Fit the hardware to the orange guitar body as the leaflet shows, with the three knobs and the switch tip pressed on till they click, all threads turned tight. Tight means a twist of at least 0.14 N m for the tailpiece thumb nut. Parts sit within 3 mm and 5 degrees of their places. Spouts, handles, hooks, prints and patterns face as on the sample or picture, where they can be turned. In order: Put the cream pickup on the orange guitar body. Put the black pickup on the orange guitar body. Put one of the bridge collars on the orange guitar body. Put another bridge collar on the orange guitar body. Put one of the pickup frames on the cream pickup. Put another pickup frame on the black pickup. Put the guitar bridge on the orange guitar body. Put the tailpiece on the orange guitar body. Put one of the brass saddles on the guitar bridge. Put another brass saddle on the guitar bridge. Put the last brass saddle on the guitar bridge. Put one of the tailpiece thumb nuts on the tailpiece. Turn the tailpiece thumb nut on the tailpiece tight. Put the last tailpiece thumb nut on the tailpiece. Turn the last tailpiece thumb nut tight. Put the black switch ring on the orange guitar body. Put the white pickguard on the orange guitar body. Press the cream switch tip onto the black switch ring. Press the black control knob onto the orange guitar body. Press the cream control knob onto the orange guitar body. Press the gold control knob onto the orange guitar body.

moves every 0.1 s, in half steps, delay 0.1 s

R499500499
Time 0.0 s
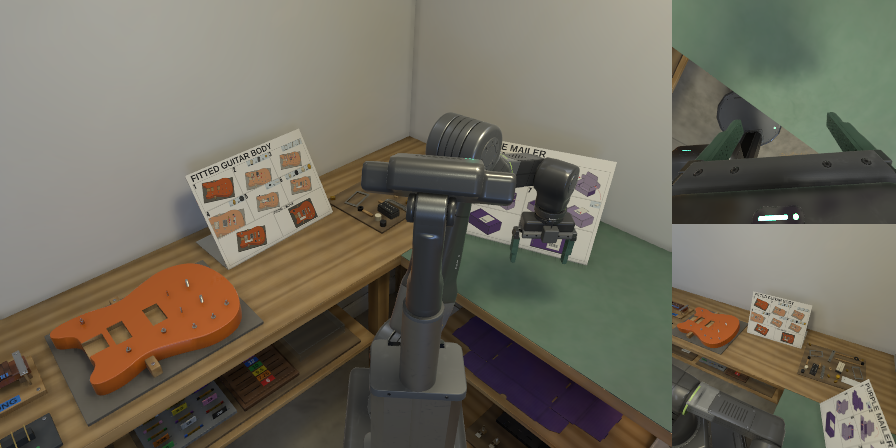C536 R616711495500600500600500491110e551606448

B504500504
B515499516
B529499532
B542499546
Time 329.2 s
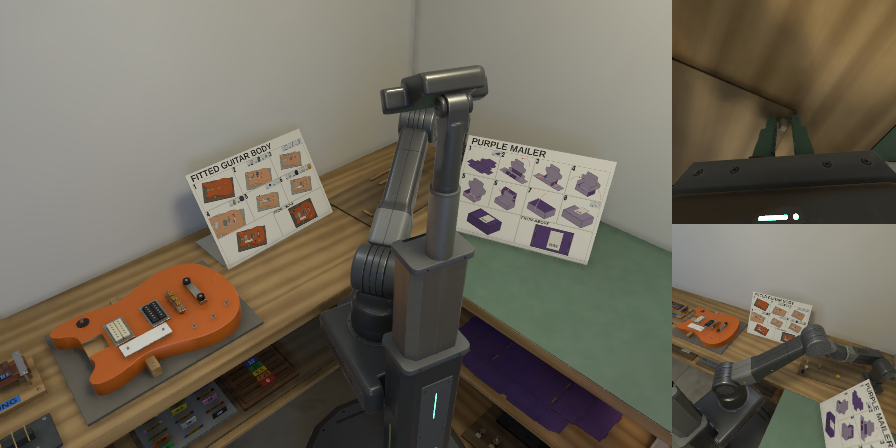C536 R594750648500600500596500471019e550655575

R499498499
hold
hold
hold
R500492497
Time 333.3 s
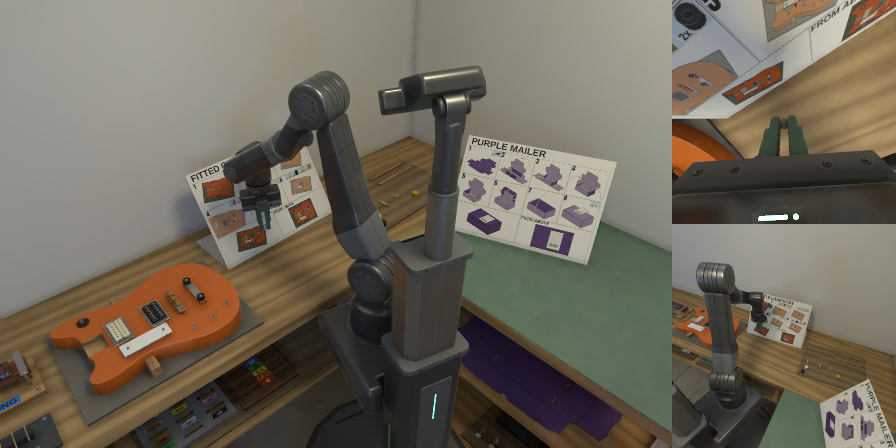C536 R436727556500600500596500528010e488608507

R412498435500490500500
R414498433500490500500
R412500432499490501500
R411500433499490501500
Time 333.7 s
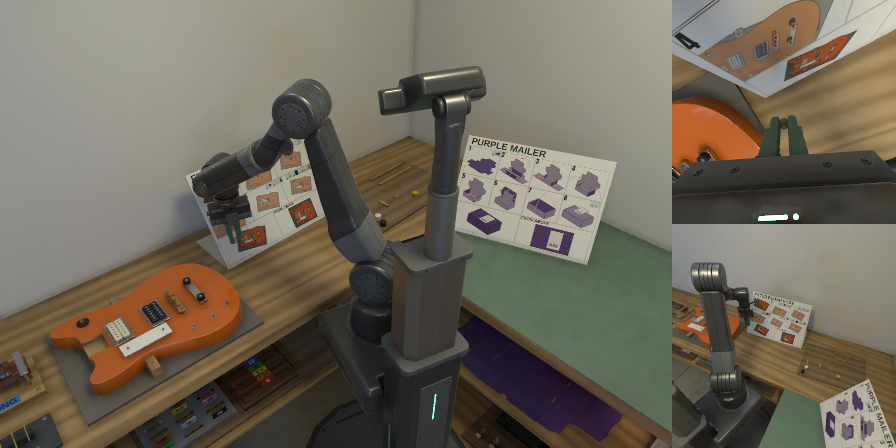C536 R417727541501600501594499535010e479610503

R412500435499490501500
R414498433499490501500
R415498432499490501500
R414498433500490503500
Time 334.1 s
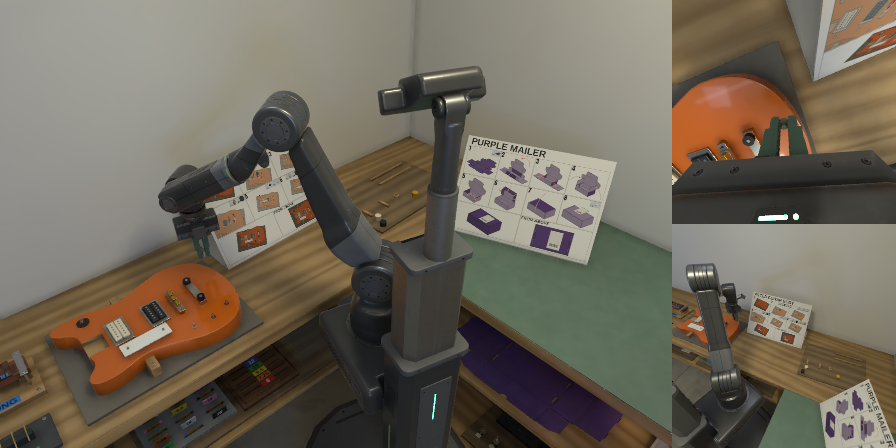C536 R397727526501600500591499542010e468614498

R415500435500490503500
R412500435500490500500
R412498435500490500500
R412498435499490501500
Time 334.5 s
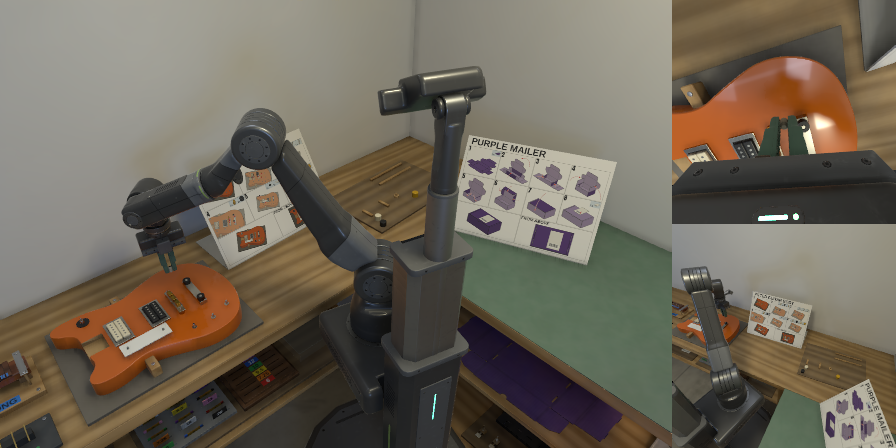C536 R377727512501600500587499549010e457621492

R415498435499490501500
R414500436499490501500
R411500436499490501500
R411500436500490500500
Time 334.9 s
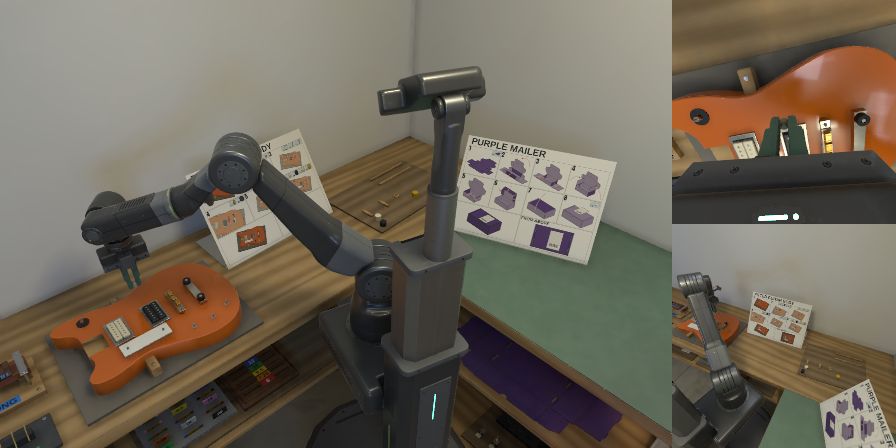C536 R358727498501600500583500555010e444631486

R412498437501490501500
R413504439500490503500
R416514442499490501500
R432522455499492501500
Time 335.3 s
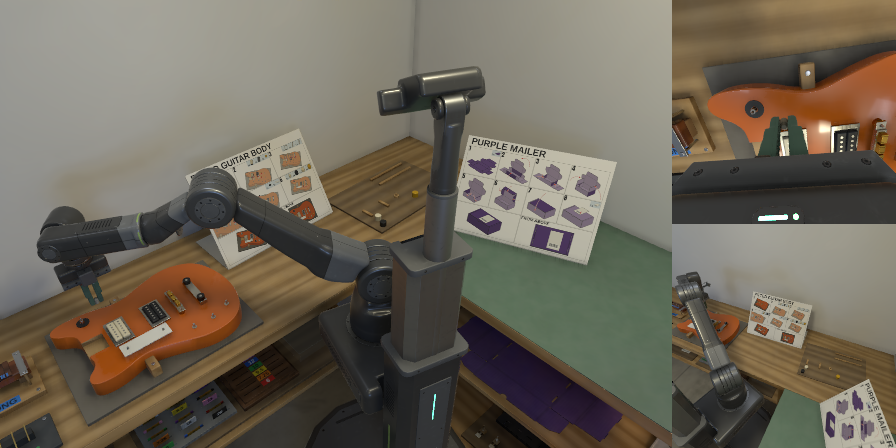C536 R338728484501600500579499562010e430647479

R458524474
R482516487500498503500
hold
hold
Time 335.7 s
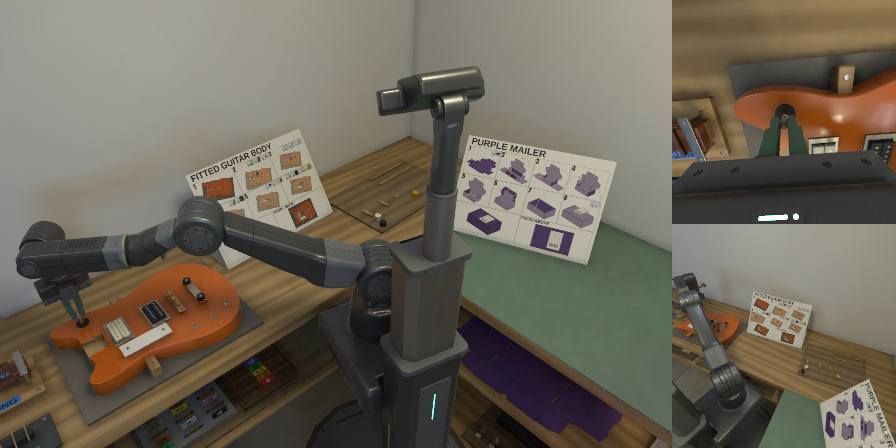C536 R329732478500600500577500564010e422662475

hold
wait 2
R506500503
hold
hold
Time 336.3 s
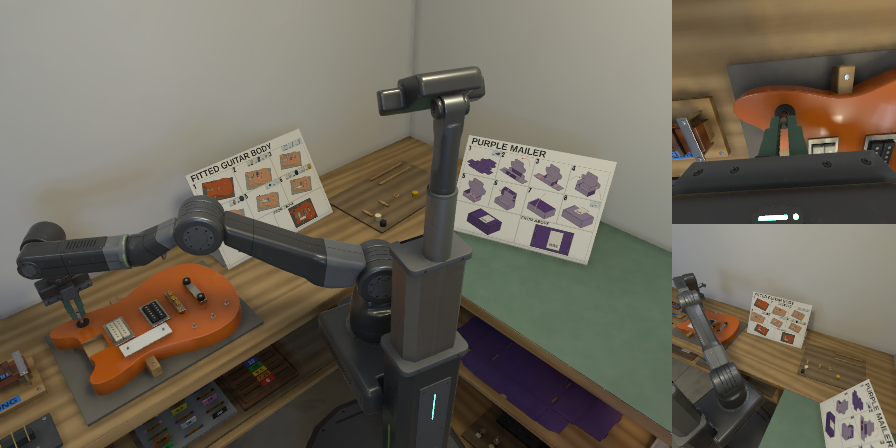C536 R330733479500600500577500564010e422662475

hold
hold
R501502501
R501504501
R501506501
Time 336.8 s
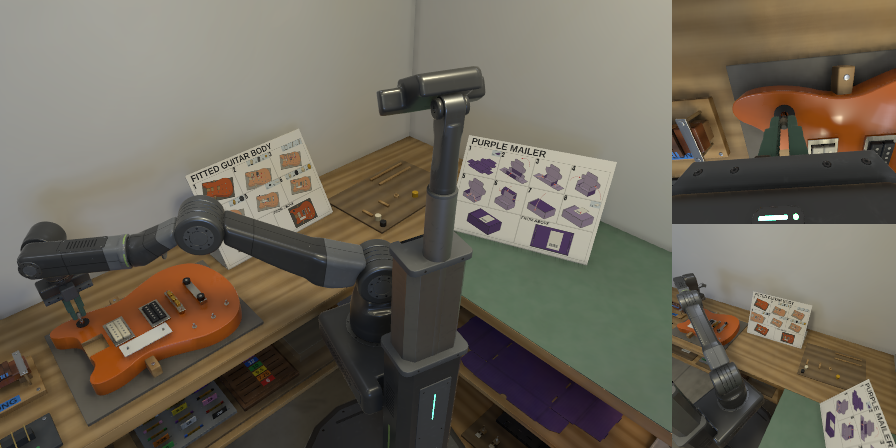C536 R330733479500600500577500564010e422662475

R503508500
R503508500
R503510500
R503514500
R503516500
